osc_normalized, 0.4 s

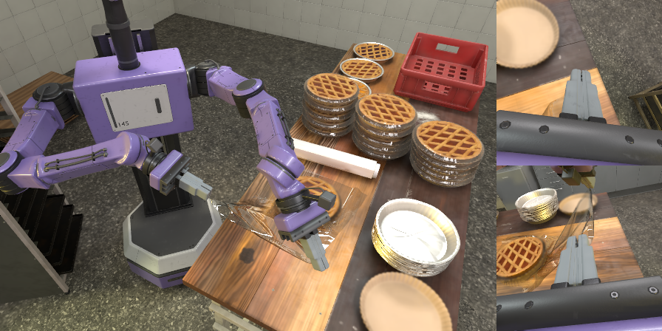R 581 131 196, 67 71 -24, 73 -69 0, 2. L 811 315 171, 67 20 -71, 29 -96 1, 0. Camera 1113 77 792, -69 20 -70, 29 96 0

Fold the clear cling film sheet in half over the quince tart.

[-0.090, 0.272, 0.249, -0.004, 0.009, 0.260, 0.92, -0.153, 0.352, 0.347, -0.002, 0.000, 0.195, 1.00]
